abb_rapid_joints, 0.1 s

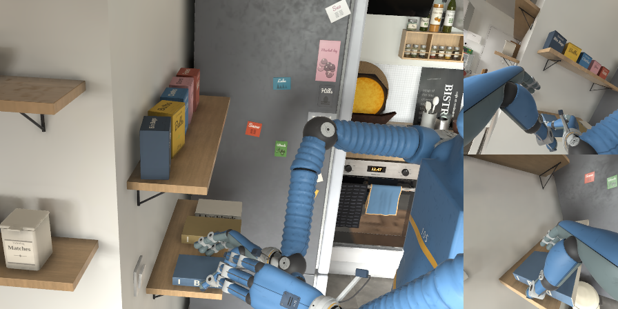R joints 103 -12 38 88 56 91 21, 798 -35 47, 81 2 -58, 20 -95 25, 136, tips 26 -6 198, 37 156 200, 7 156 200, -22 157 194. L joints 141 51 0 126 -73 47 48, 623 232 225, 27 -87 -42, -92 -11 -37, 154, tips 26 17 196, 37 -167 199, 7 -168 200, -22 -169 194. Torso joints 404. Camera 663 1301 992, 4 -92 -38, -100 -7 5
T_ROB_R: MoveAbsJ [103.3,-11.6,38.4,87.8,56.2,91.4,20.8], vmax, fine, tool0;
T_ROB_R: g_MoveTo 136.1;
T_ROB_R: Set_thumb [26.4,-5.9,198.1];
T_ROB_R: Set_index [36.9,156.1,200.1];
T_ROB_R: Set_middle [7.1,156.1,199.5];
T_ROB_R: Set_ring [-22.0,157.3,193.7];
T_ROB_L: MoveAbsJ [141.4,50.8,0.5,126.4,-73.2,47.0,47.7], vmax, fine, tool0;
T_ROB_L: g_MoveTo 153.6;
T_ROB_L: Set_thumb [26.4,17.3,196.4];
T_ROB_L: Set_index [37.1,-167.0,198.5];
T_ROB_L: Set_middle [7.0,-167.7,199.6];
T_ROB_L: Set_ring [-22.1,-168.6,193.7];
Set_torso [403.9];

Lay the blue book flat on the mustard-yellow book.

T_ROB_R: MoveAbsJ [103.4,-11.5,38.4,87.8,56.2,91.3,20.8], vmax, fine, tool0;
T_ROB_R: g_MoveTo 135.4;
T_ROB_R: Set_thumb [27.5,-2.1,198.1];
T_ROB_R: Set_index [36.9,156.4,200.0];
T_ROB_R: Set_middle [7.1,156.2,199.5];
T_ROB_R: Set_ring [-22.0,153.2,194.2];
